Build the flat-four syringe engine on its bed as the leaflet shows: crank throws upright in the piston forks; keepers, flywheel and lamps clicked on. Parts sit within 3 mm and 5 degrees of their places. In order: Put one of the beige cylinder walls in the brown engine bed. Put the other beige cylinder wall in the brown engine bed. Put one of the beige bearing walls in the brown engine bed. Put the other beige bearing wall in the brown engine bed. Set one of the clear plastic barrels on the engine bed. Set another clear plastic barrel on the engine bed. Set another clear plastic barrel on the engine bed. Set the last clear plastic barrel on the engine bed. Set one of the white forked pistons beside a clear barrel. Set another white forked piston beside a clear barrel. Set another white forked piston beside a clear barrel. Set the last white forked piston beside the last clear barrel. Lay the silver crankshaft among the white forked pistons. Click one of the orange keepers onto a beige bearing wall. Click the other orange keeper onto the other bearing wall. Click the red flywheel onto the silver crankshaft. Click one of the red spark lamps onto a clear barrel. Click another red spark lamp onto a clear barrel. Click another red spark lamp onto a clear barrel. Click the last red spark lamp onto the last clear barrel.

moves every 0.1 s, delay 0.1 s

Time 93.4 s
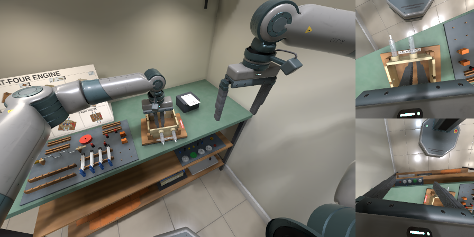C544 R551582336500600500402500479128e632527316 L479631366500600500402500479013e407560321 E487543

L498488506
L498478505
L496474501500504500500
L492476496500510500500
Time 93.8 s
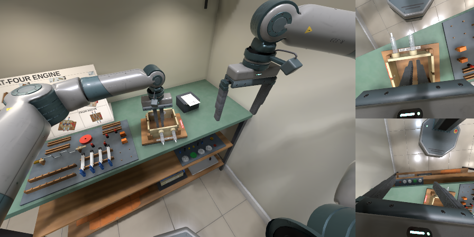C544 R551582336500600500402500479128e632527316 L479626368500600500402500479013e407558321 E487543

L484482491500521500500e486488495
L478487486500531500500
L471491482500540500500
L468494480500545500500
